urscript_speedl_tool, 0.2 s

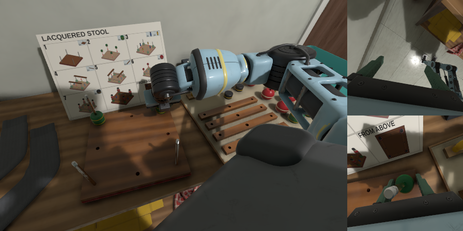R -49 417 439, -12 87 48, 97 0 25, 56. L -535 305 -289, 0 100 0, 78 0 63, 110. Base. Head -39 47. Camera 461, 0 73 68, 100 0 0

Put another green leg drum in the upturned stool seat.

speedl(in_tool([0.062, 0.001, -0.109, 0.00, 0.00, 0.00]), a=5) # right
rq_move(124) # right
speedl(in_tool([0.000, 0.000, 0.000, 0.00, 0.00, 0.00]), a=5) # left
rq_move(0) # left
set_base([0.000, 0.000, 0.00])
set_head([0.00, 0.00])
